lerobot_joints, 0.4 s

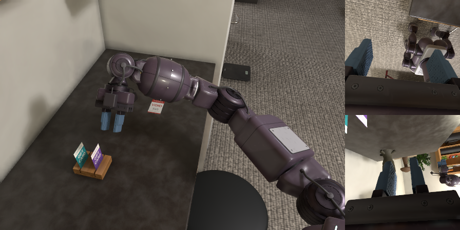R joints 113 74 -52 65 -54 96 -61, 796 -313 206, 0 66 -75, -100 1 1, 26. L joints 65 125 -24 131 -60 80 -140, 510 367 103, 0 0 -100, 0 -100 0, 94. Torso joints 106. Camera 528 200 770, 13 -72 -68, -98 -21 3
{"right_j1.pos": 112.6, "right_j2.pos": 74.4, "right_j3.pos": -51.7, "right_j4.pos": 65.2, "right_j5.pos": -53.7, "right_j6.pos": 96.3, "right_j7.pos": -61.1, "right_grip.pos": 28, "left_j1.pos": 64.6, "left_j2.pos": 124.8, "left_j3.pos": -23.6, "left_j4.pos": 130.6, "left_j5.pos": -60.0, "left_j6.pos": 79.9, "left_j7.pos": -140.3, "left_grip.pos": 100, "t1.pos": 105.8}

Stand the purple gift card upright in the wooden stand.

{"right_j1.pos": 110.5, "right_j2.pos": 80.9, "right_j3.pos": -50.6, "right_j4.pos": 77.0, "right_j5.pos": -49.5, "right_j6.pos": 93.0, "right_j7.pos": -55.9, "right_grip.pos": 28, "left_j1.pos": 64.4, "left_j2.pos": 124.5, "left_j3.pos": -23.4, "left_j4.pos": 130.5, "left_j5.pos": -60.2, "left_j6.pos": 80.0, "left_j7.pos": -140.1, "left_grip.pos": 100, "t1.pos": 106.2}
